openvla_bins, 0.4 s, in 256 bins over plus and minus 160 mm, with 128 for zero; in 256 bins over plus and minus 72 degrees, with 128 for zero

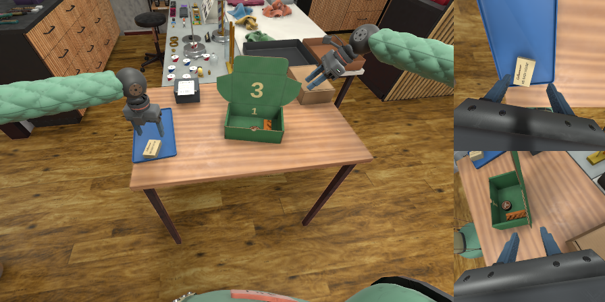R 324 -267 825, -59 46 67, 12 -77 63, 44. L -285 -69 790, 0 64 77, 100 7 -6, 74. Head -5 50. Camera 668, 0 -64 -77

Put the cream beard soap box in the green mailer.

128 128 129 128 128 128 102 118 145 144 128 128 128 172 128 128
